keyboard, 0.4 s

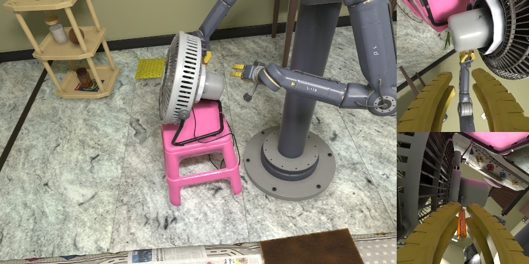R -73 926 1281, 2 2 -100, 92 39 2, 9. L 92 804 1033, -45 47 76, -82 -55 -15, 35. Camera 1589, -7 74 66, 100 10 0

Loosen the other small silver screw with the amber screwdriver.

R> d9 e1 l41 x9 L> x1
